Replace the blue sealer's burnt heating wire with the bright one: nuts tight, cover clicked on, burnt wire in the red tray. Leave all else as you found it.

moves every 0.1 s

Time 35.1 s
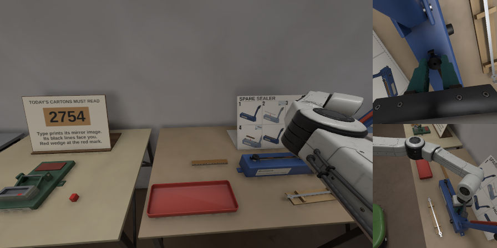C533 R633608348500600500499500400026e566543299

R500499500500444500500
R500499500500465500500
R500499500500487500500
hold
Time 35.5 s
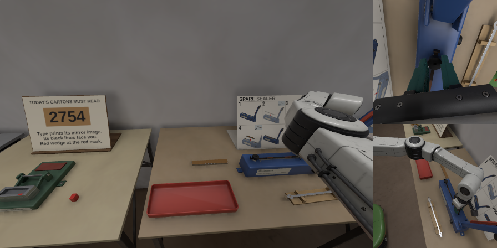C533 R633608348500600500540500408026e567543299

hold
R500499500500500500510
R500499500500500500509
hold
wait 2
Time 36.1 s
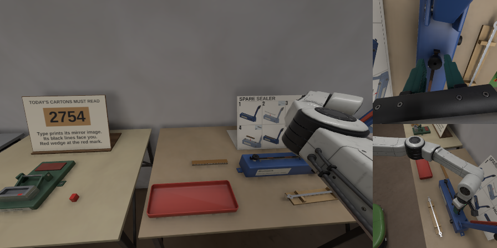C533 R633608348500600500540500408035e567543299

hold
R500500499500504500500
R500500500500524500500
R500500500500545500500e500498500
